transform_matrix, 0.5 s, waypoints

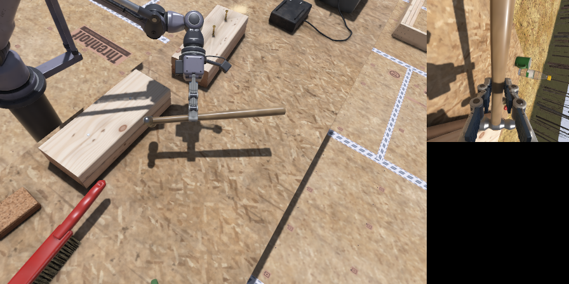R 525 245 135, 58 -59 -55, 38 -40 83, 21. Camera 808 -91 707, -28 46 -85, 75 65 11
matrix: 0.718 0.378 0.585 0.525 0.696 -0.402 -0.595 0.245 0.010 0.834 -0.552 0.135; gripper: 0.021

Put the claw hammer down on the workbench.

matrix: 0.669 0.624 0.403 0.565 0.742 -0.529 -0.412 0.235 -0.044 0.575 -0.817 0.060; gripper: 0.000
